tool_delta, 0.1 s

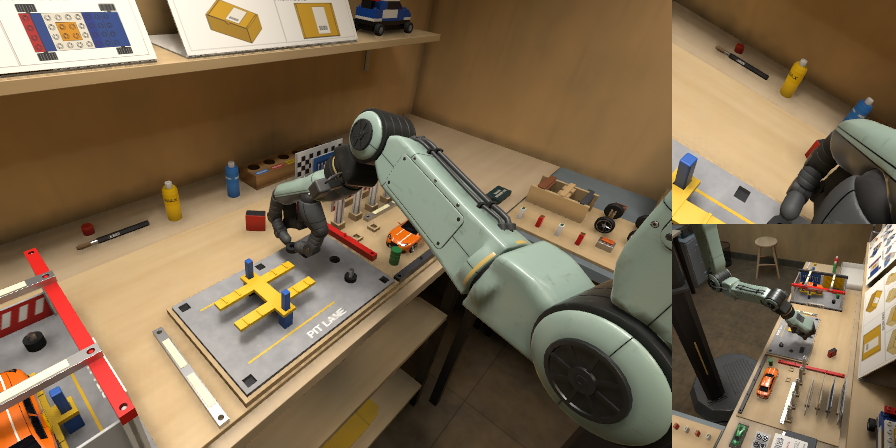R -42 419 519, -7 99 -12, -72 3 69, 6, tips 23 37 129, 24 71 131, 8 54 76, -14 51 67. Base. Camera 1292, 5 57 82, 100 -8 0

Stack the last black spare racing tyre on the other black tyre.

R471456493502500500494t501508496i501493496m500500500r500500500 B500500500
